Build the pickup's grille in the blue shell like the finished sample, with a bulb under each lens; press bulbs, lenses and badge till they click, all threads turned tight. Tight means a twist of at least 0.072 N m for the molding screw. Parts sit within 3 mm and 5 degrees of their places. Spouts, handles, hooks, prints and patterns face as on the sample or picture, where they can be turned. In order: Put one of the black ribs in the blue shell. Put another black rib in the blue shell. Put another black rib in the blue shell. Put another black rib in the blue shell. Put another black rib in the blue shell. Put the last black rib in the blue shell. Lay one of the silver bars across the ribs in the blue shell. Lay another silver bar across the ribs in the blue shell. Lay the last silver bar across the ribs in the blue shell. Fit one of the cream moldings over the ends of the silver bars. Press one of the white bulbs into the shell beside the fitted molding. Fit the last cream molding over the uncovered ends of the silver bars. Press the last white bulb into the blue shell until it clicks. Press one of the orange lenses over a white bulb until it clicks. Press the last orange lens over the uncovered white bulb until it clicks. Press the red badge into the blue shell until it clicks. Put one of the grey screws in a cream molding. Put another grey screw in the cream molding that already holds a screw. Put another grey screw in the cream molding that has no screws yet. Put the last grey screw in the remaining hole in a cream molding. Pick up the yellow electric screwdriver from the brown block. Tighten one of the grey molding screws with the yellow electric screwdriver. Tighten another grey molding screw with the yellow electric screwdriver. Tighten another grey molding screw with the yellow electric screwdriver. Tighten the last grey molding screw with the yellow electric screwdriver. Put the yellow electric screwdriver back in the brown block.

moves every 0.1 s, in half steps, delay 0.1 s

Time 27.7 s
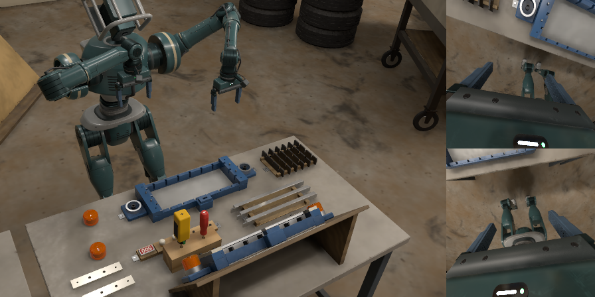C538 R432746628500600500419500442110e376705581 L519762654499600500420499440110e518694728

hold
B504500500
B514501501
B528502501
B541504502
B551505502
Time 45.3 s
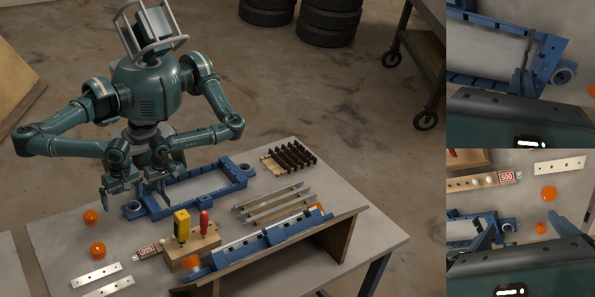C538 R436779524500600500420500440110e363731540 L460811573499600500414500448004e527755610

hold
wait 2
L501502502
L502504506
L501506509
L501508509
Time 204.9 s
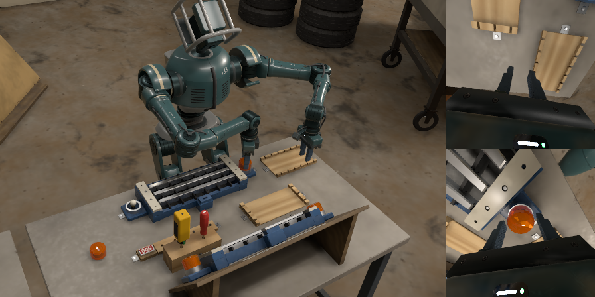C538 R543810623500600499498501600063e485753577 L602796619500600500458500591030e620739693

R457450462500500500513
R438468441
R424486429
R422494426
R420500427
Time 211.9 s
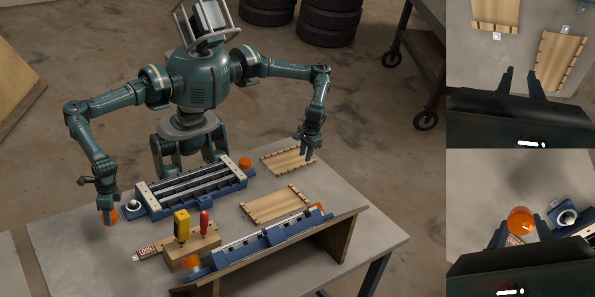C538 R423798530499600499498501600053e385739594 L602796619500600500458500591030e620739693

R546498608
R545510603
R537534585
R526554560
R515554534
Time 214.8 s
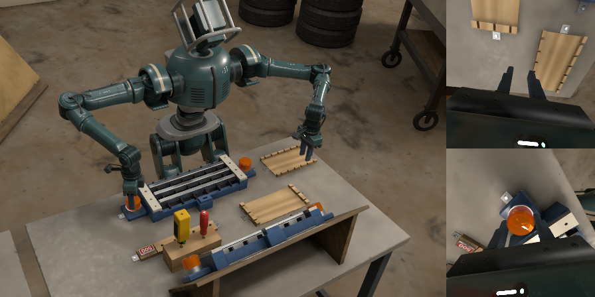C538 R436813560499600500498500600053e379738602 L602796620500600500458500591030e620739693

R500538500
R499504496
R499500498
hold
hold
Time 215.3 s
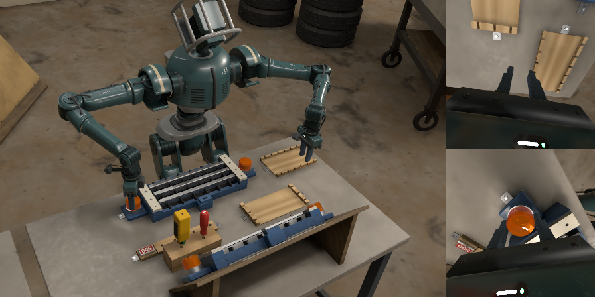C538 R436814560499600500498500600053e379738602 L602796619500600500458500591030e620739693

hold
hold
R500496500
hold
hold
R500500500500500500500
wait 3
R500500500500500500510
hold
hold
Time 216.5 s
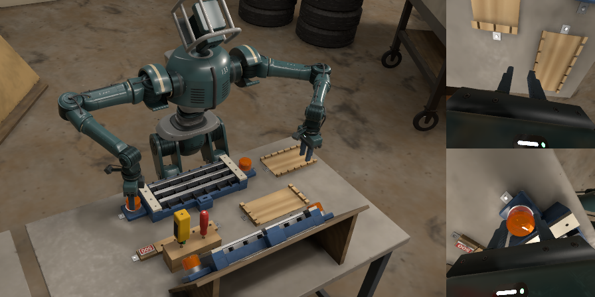C538 R436814560499600500497500600054e379738602 L602796619500600500458500591030e620739693

hold
R500496500
R498482501
R500466497502498499500
R505450484500494500500
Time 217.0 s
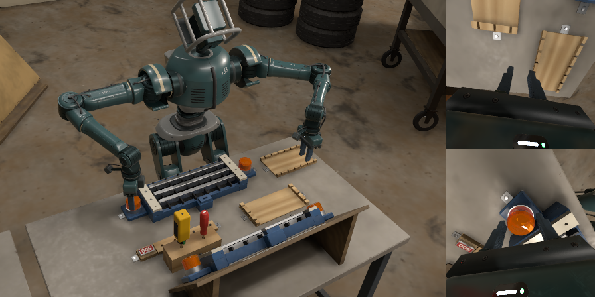C538 R436812560499600500497500600063e379738603 L602796619500600500458500591030e620739693

R513448461500488500481
R526462434500480500500
R534480414500476500500
R537494404500474500500
R537500404500474500500
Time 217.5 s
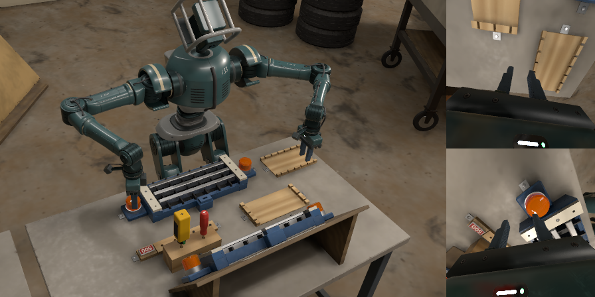C538 R442802544500600500482500598044e387741591 L602796619500600500458500591030e620739693

R538506406498474501500
R538512406498474501500
R536522407498474501500e576512445
R534532414498474501500
R526546430497476500500
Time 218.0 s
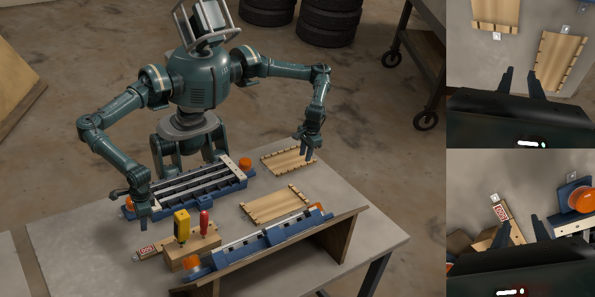C538 R451805519499600501459499591044e407745576 L602796619500600500458500591030e620739693

R516554451497482500500
R507546475498490501500
R501530492498494501500
hold
R498504501
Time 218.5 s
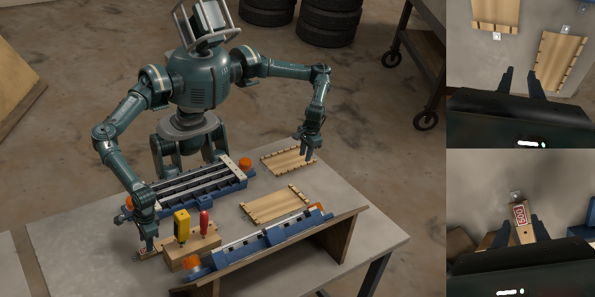C538 R455815511499600500448499586044e414749572 L602796619500600500458500591030e620739693

R500502500
hold
hold
hold
R500508500
R500516500
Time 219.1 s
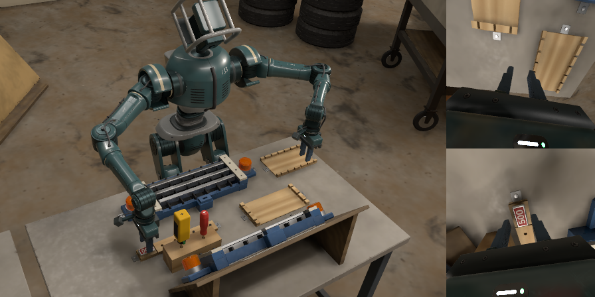C538 R454815511499600500448500586044e414749572 L602796619500600500458500591030e620739693

R500526500
R500528500500500500494
R500524500
R500516500
R500508500498500501500
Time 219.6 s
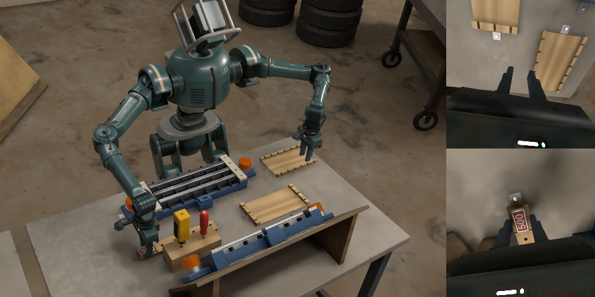C538 R454821511499600500448500586038e415751572 L602796619500600500458500591030e620739693

hold
hold
R500500500500500500462
hold
hold
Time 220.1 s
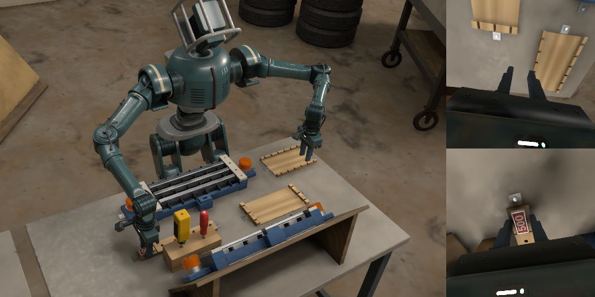C538 R454822511498600499448500586035e415752572 L602796619500600500458500591030e620739693

hold
hold
hold
R500488500
R501472502
R504446512
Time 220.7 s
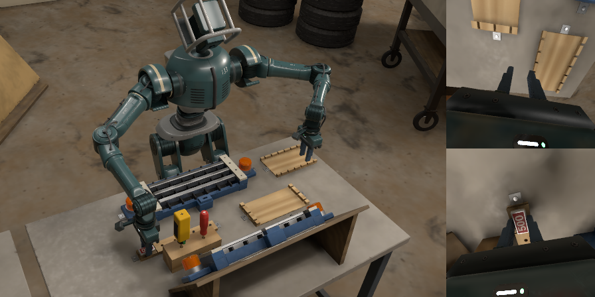C538 R454820511498600499448500586027e415752572 L602796619500600500458500591030e620739693

R510428527
R518430552
R527444574
R537458589503500500500
R544470594
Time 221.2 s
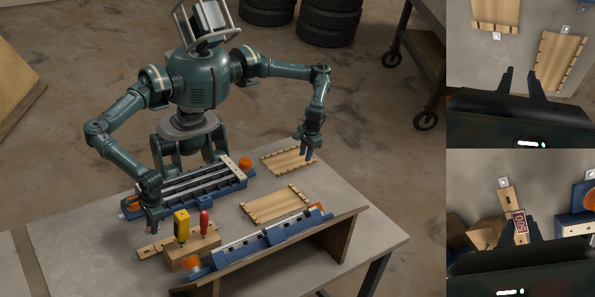C538 R459805523498600499448500586027e408746575 L602796619500600500458500591030e620739693

R551482591
R556488591
R562492589
R567494585502500499500e521498488
R573498580e533500481
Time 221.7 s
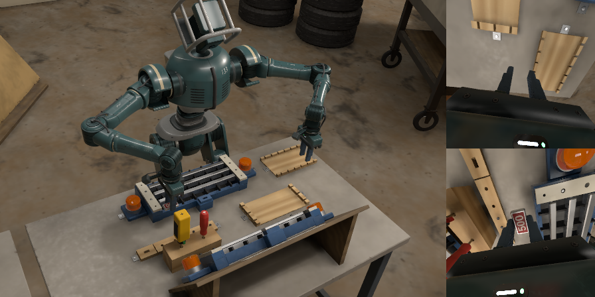C538 R476800549498600499448500586027e407745575 L602796619500600500458500591030e620739693

R577500575e547502476
R579504571e560510474
R583506566
R578516557
R567524545
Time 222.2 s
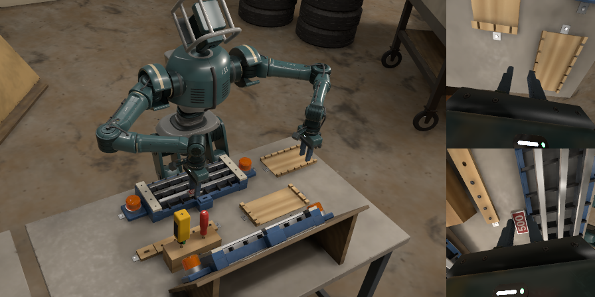C538 R497802567499600499448500586027e423748569 L602796619500600500458500591030e620739693

R542528527502500499500
R518526512
R504516502
R500508500
hold
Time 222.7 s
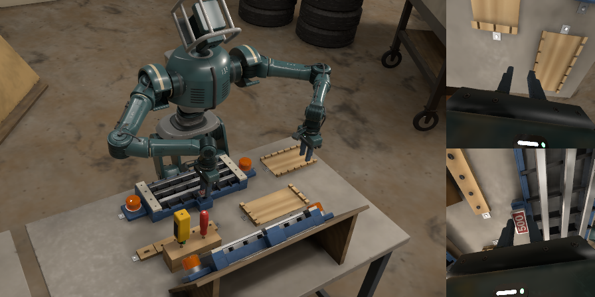C538 R503807570499600500448499586027e429751568 L602796619500600500458500591030e620739693

hold
hold
R500500500
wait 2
R500502500
R500506500
R499510498
R499512498
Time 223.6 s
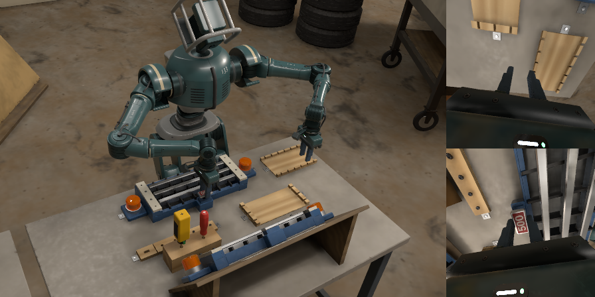C538 R503808570499600500448499586027e429751568 L602796619500600500458500591030e620739693

R499512498
R500512500
R500512500
R500512500
R500512500
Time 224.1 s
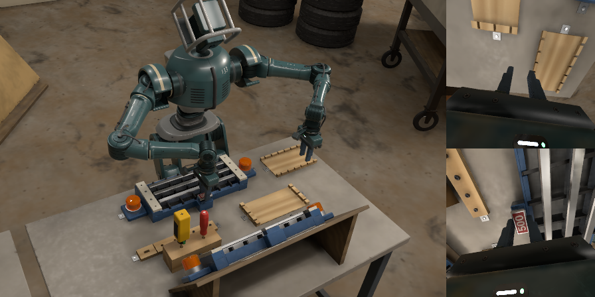C538 R502811570499600500448499586027e429752568 L602796619500600500458500591030e620739693

R500512500
R500512500
R500516500
R500522500
R500526500
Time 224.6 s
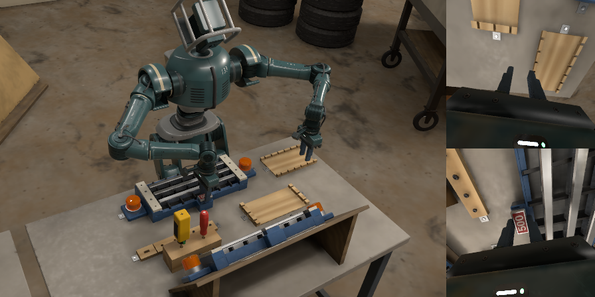C538 R503812570499600499448500586027e429753568 L602796619500600500458500591030e620739693

R500530500
R499536498
R499540498
R500502497
hold
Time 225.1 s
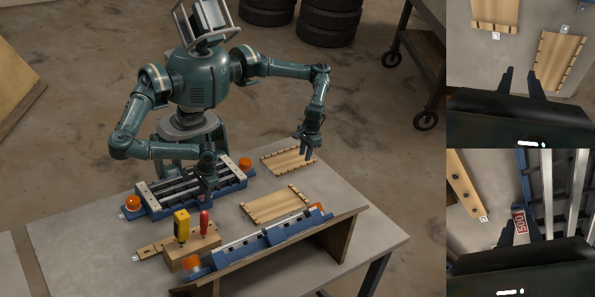C538 R503813570499600499448500586027e429753568 L602796620500600500458500591030e620739693

R500500497500500500500
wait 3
R499500498
R499498498
hold
hold
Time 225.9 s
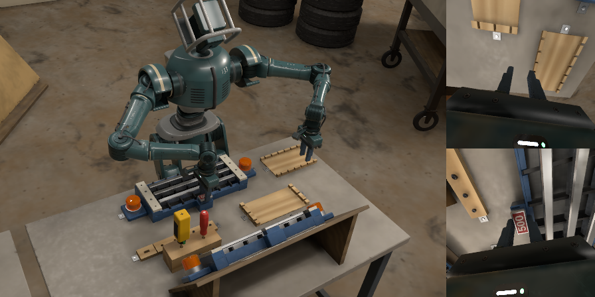C538 R503813570499600500448500586027e429753568 L602796619500600500458500591030e620739693

R499498498500500500511
hold
hold
hold
R501494502
R500480500
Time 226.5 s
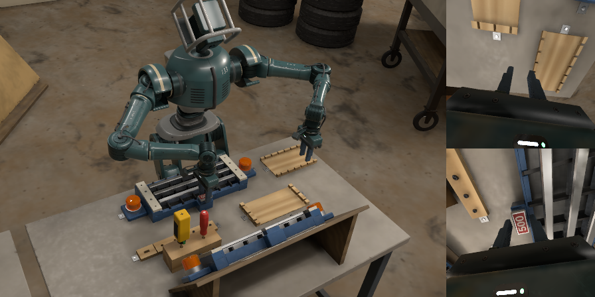C538 R502813570499600500448500586038e429753568 L602796619500600500458500591030e620739693

R504470482500500500483
R512468452
R521480423
R525498405
R524520406
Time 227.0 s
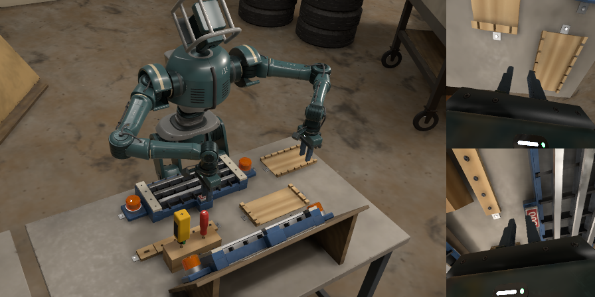C538 R505807561499600500448500586021e431750567 L602796619500600500458500591030e620739693

R520542419
R513550443
R507544473
R503528493
R500514500
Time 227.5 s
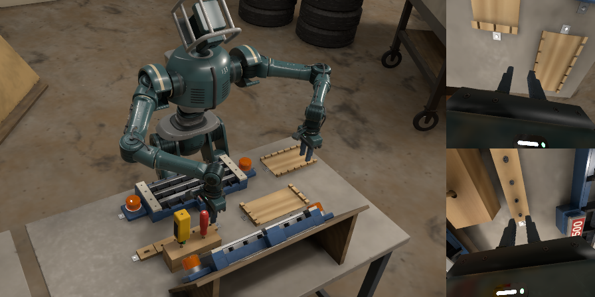C538 R509815543499600500448499586021e439754567 L602796619500600500458500591030e620739693

hold
hold
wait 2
R498512501
R498522501500500500497
R498526501
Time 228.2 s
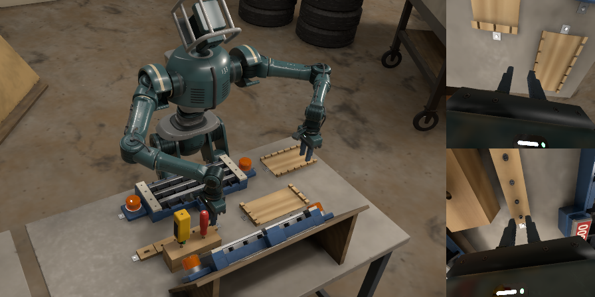C538 R509818543499600500448500586021e439755567 L602796619500600500458500591030e620739693

R500520500
R500512500
hold
hold
R500500500500500500482
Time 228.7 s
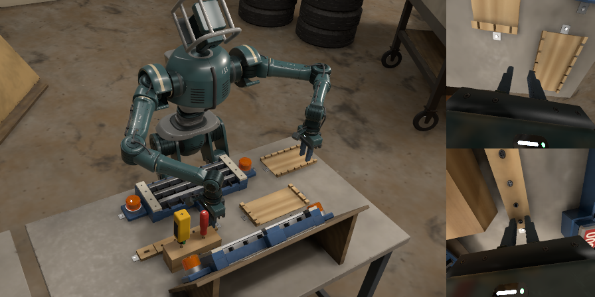C538 R509822543499600500448500586018e440756567 L602796619500600500458500591030e620739693

hold
hold
hold
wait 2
R499486498
R500470500
